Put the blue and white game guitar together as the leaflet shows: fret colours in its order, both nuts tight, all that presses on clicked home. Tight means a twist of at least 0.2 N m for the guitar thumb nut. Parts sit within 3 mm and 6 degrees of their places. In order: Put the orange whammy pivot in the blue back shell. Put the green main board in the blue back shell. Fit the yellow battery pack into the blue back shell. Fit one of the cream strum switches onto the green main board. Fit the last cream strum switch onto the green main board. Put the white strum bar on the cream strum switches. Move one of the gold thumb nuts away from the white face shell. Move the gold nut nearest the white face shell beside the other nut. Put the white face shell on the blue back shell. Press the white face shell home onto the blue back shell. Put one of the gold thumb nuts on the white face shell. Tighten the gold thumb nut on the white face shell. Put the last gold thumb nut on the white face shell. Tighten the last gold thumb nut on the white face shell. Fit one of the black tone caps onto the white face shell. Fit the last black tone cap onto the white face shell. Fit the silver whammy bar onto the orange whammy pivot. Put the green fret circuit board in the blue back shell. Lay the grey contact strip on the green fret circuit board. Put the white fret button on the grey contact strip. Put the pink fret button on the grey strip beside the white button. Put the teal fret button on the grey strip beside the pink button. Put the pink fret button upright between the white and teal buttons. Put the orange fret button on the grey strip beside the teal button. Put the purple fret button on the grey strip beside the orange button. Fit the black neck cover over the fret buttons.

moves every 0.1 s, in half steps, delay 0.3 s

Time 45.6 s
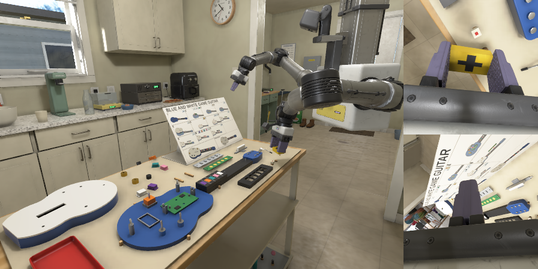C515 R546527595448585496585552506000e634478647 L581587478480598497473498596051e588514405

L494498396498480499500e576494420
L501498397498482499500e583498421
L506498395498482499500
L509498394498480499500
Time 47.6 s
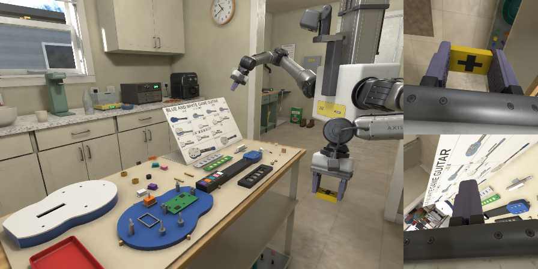C515 R546527595448585496585552506000e633478647 L585585387488598485425501567051e663525359

hold
L498500504
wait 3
B500499499
B504495492
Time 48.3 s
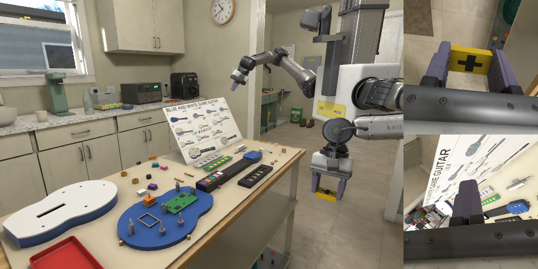C515 R546527595448585496585552506000e633478647 L585585387488598485425501567051e663525359

B511489480
B519482465
B526476452
B533471442
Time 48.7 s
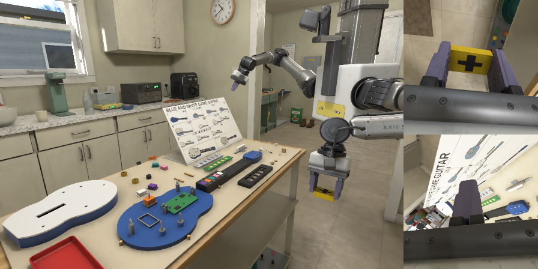C515 R547528602448585498585552503000e635478650 L577585393487598486428501570051e657525362

B539468434
B543468429
B545470428
R500500500 B546473430
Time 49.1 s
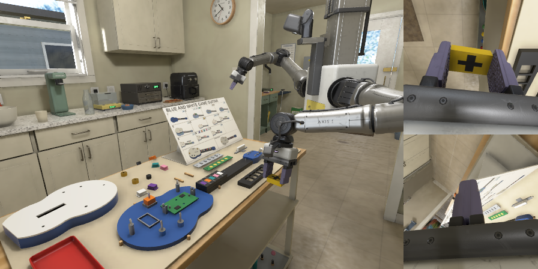C515 R549528632448585506584552489000e645478666 L546585421485598488440501580051e617525378

B544478434
B539483442
B532487453
L504500496 B524492465
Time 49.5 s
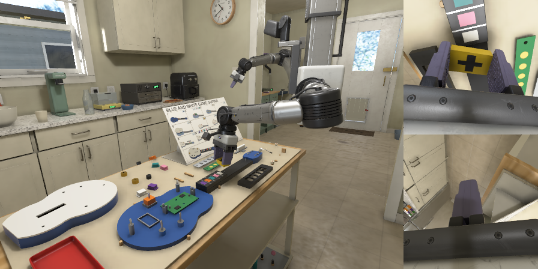C515 R555527668450585517580553472000e657478681 L508585463483598491458501591051e569525406

B514496479
hold
hold
hold
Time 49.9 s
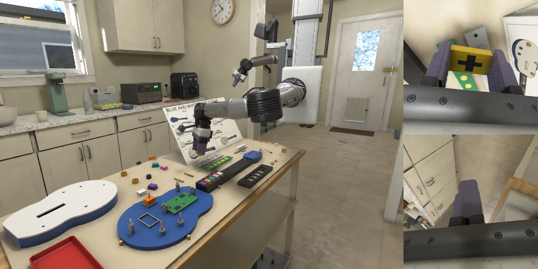C515 R561527685452585523576553463000e664478686 L491585486482598493469501595051e545525422

hold
hold
hold
hold
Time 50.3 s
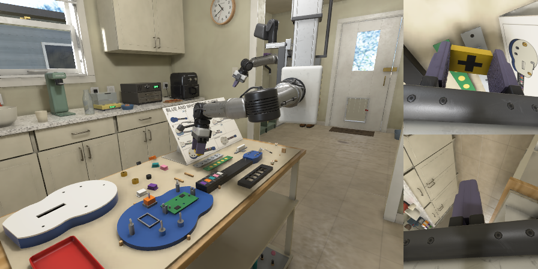C515 R562528684453585522577552463000e664478686 L492585485482598493469501595051e546525422

hold
hold
L482498486500496500500
L462496469500494500500
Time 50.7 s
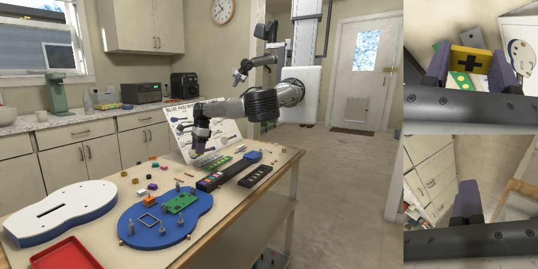C515 R562527684453585523577552463000e664478686 L492585485482598493469501595051e545525422

L441494452500490500500
L426494442499488502500
L422494436499486502500
L424492433499486502500
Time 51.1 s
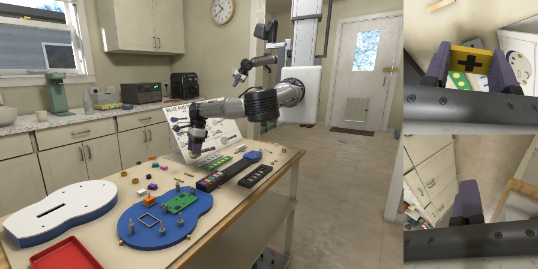C515 R562527684453585523577552463000e664478686 L482585478483598492463501593051e545525422

L433492424499488502500
L444492416497488501500
L459492408496486503500
L472490405498486504500
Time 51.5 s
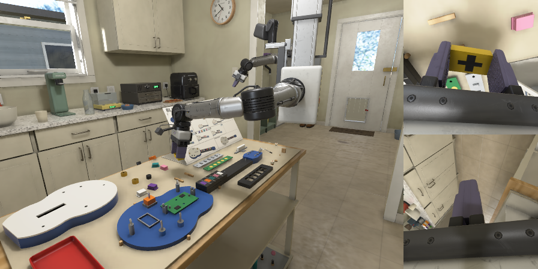C515 R562527685453585523577552463000e664478686 L468583464483598491455501590051e543524424

L484492400499486502500
L491492399499486502500
L495492399498488504500
L495492399496488503500
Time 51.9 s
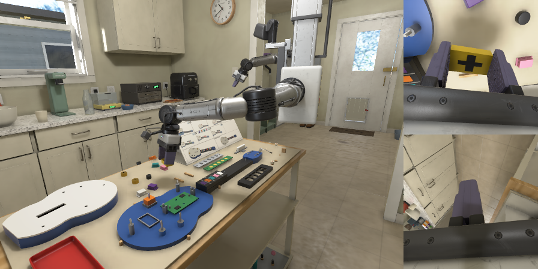C515 R562527685453585522577552463000e664478686 L461582443483598488446501584051e545525422

L495492399497486501500
L493492398499486502500
L493494398499486502500
L494500401497486501500
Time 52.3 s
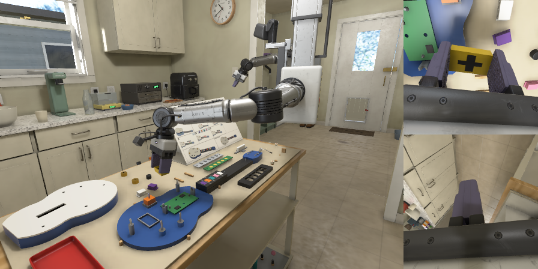C515 R562527685453585522577552463000e664478686 L460580418483597485437501578051e548526420

L492516404498486504500
Re500500500 L491536412498488504500e463496524
L489556429497488501500
L487560446496488503500
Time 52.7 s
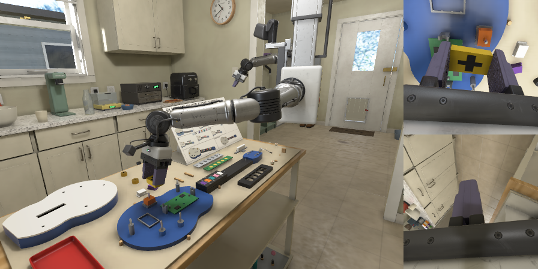C515 R562527684453585522577552463000e664478686 L458581399483597483430500572051e546526422

L492554467496492503500
L495536484499496502500
L496518494
hold
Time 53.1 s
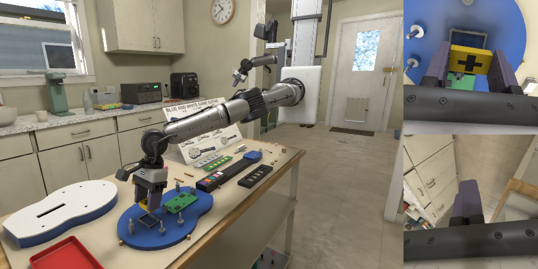C515 R561527685453585523577552463000e664478686 L456593387483597480425500566051e536528429

L499500502
L499500502500498500500
hold
hold
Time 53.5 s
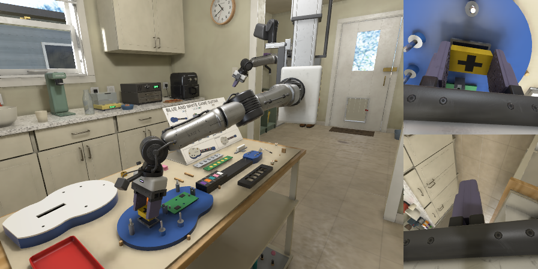C515 R562527684453585523577552463000e664478686 L456595386483597480424500565051e534529431

hold
hold
L501500498
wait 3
L500508500
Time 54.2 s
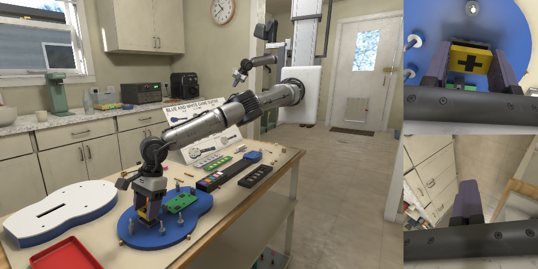C515 R562527685453585523577552463000e664478686 L456595386484597480424500565051e534529431

L500516500
L500520500
L502518501
L502518501
L501518498
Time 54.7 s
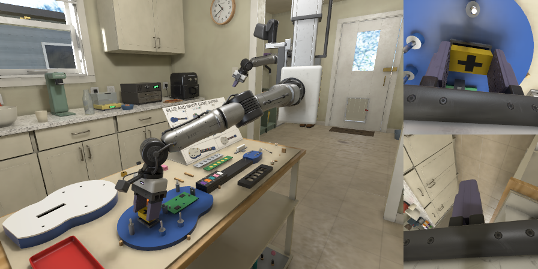C515 R562527685453585523577552463000e664478686 L456598386484597480424500565051e533531432

L500518500
L500520500
L500520500
L500518500
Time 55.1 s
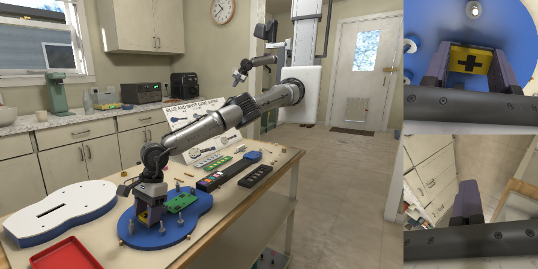C515 R561527684453585523577552463000e664478686 L456600386484597481424500565051e532532433

L501510498
L501502498
L501500498
hold
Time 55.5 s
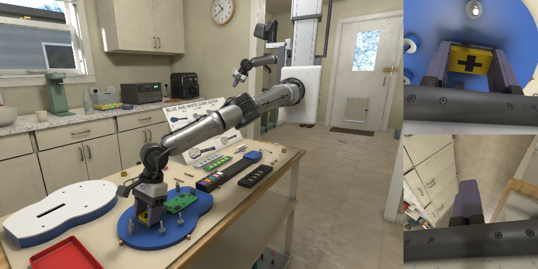C515 R562528684453585522577552463000e664478686 L456600386484597481424500565051e532532433

hold
L500500500500500500510
hold
hold
hold
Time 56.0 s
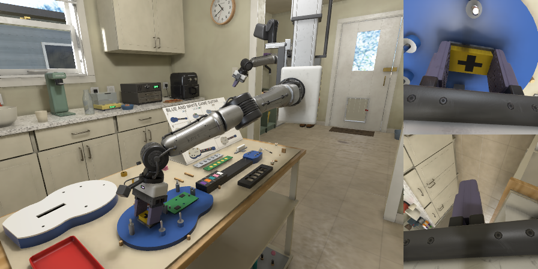C515 R562527684453585523577552463000e664478686 L456600386484597480424500565051e533532432

hold
hold
L500494500
L500484500
L499462502500502500500
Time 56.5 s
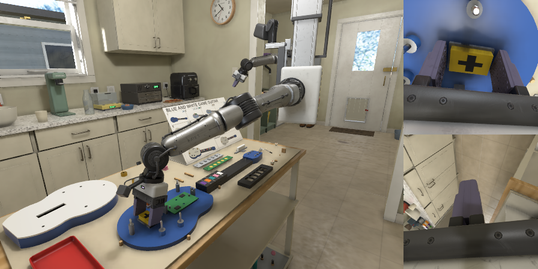C515 R562527684453585523577552463000e664478686 L456600386484597480424500565061e533532432

L500438504501504498500
L501422521501506498500
L504422545502506496500
L507438571502506496500
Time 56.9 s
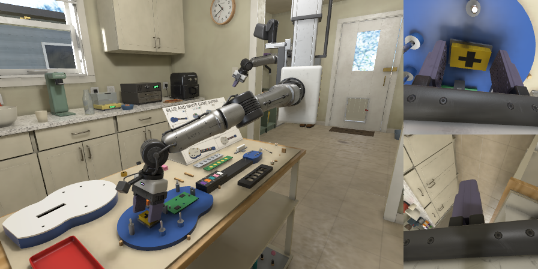C515 R562527685453585523577552463000e664478686 L456594386483597480424500565061e535528430

L508464591502508496500
L508484603503508495500
L508496607503506495500
L507500606502506496500
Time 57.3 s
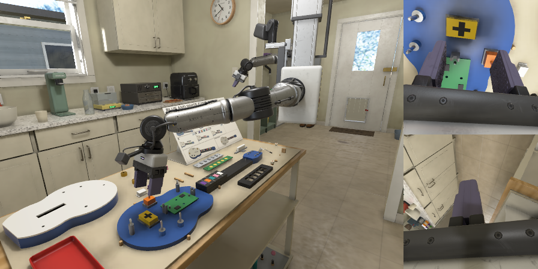C515 R562528684453585522577552463000e664478686 L457579398484597482427501569061e544525423

L508502607503508495500
L508502607503508495500
L508502609504508496500
L508502609504508496500
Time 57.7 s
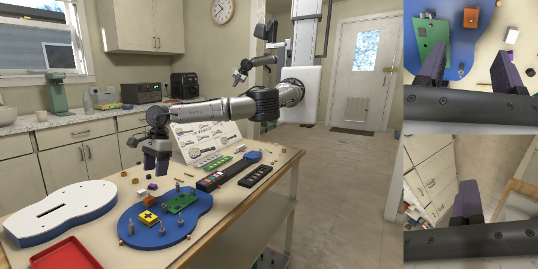C515 R562527684453585523577552463000e664478686 L459577420486598484431502573061e546525422

Re500500500 L509502610503508495500e475486519
L510502608502508496500
L510500604504508497500
L520502602503508495500
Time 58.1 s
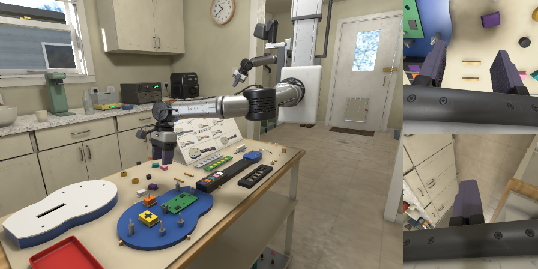C515 R562527684453585523577552463000e664478686 L461577447489598486436503577061e542523424

L532500601503506495500
L543502596504506497500
L554500588504508497500
L566500583503508495500e495490506
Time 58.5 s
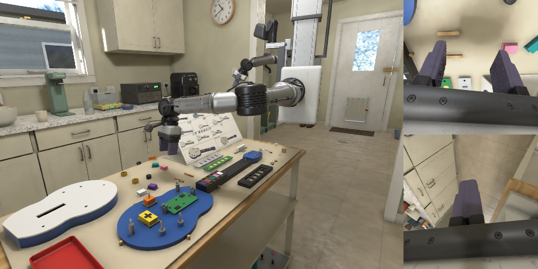C515 R562527684453585523577552463000e664478686 L464577467490599488440504580061e536521429

L573500577503508495500
L576500572504508497500
L579502569504506497500
L579500569503506495500
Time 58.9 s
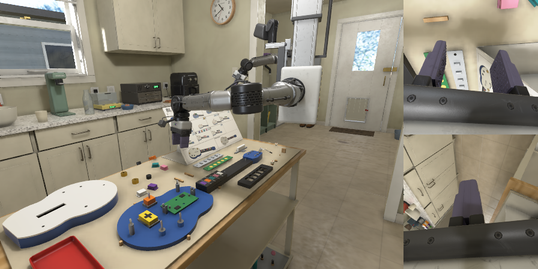C515 R562527684453585523577552463000e664478686 L479577488492599491446504584061e535520430

L579500569503508495500
L577500570502508496500e476486521
L578500571504508497500e470484532
L577502573504508496500e466484537
